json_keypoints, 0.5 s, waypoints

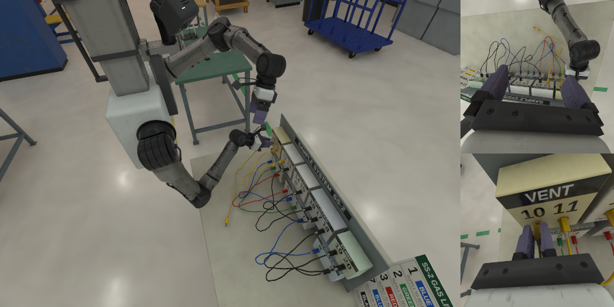R 514 -42 224, 88 0 -47, 0 -100 0, 15. L 401 -165 524, -34 -21 -92, 17 94 -28, 94. Base. Camera 175 -768 1033, 13 66 -74, 96 -26 -6
{"right": {"points": [408.2, -42.4, 280.6, 514.1, -25.0, 224.2, 514.1, -59.7, 224.0]}, "left": {"points": [441.8, -139.7, 633.7, 410.6, -111.4, 507.7, 391.2, -219.0, 539.9]}, "base": [0.0, 0.0, 0.000]}

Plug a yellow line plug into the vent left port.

{"right": {"points": [428.6, -42.9, 285.4, 534.5, -32.9, 229.0, 534.4, -52.9, 228.9]}, "left": {"points": [441.9, -139.9, 633.9, 410.7, -111.6, 507.9, 391.3, -219.2, 540.1]}, "base": [-0.2, 0.0, 0.000]}
